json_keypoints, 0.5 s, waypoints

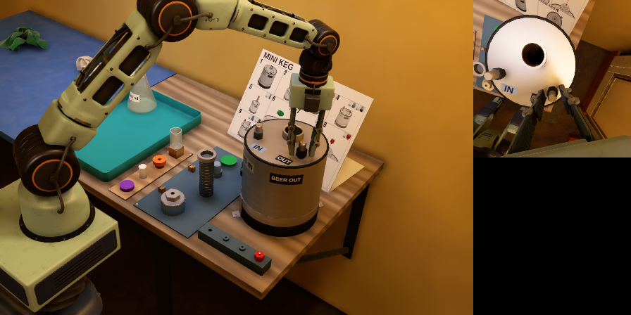R 550 -265 1049, -1 1 -100, 57 -82 -1, 36. Base. Camera -428 -765 1813, 65 46 -60, 60 -79 5
{"arm": {"points": [551.3, -265.6, 1168.6, 533.8, -241.9, 1048.9, 565.7, -288.0, 1048.2]}, "base": [0.0, 0.0, 0.000]}

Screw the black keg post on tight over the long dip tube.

{"arm": {"points": [550.8, -265.3, 1168.1, 521.0, -269.3, 1048.6, 576.6, -261.9, 1047.7]}, "base": [0.0, -0.1, 0.000]}
